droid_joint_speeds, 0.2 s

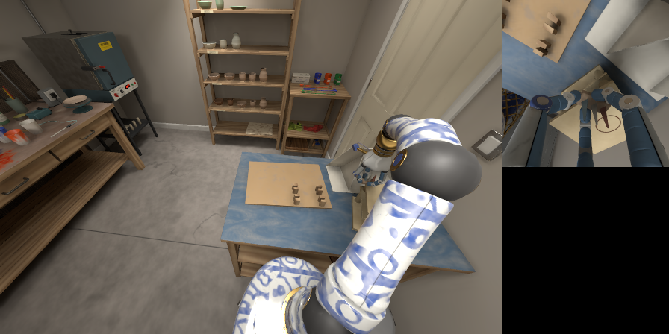R joints 31 30 6 81 -7 67 60, 521 -250 191, 0 -7 -100, 13 -99 7, 21, tips 0 -16 146, 17 10 146, -17 10 146. Torso joints 554. Base. Camera 20 161 720, 70 9 -71, 12 -99 0

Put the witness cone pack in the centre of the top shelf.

[0.22, 0.04, -0.24, -0.07, 0.11, 0.01, 0.24, 0.95, 0.000, 0.000, 0.000, 0.000, 0.000, 0.000, 0.000, 0.000, 0.000, 0.000, 0.000, 0.000, 0.00]
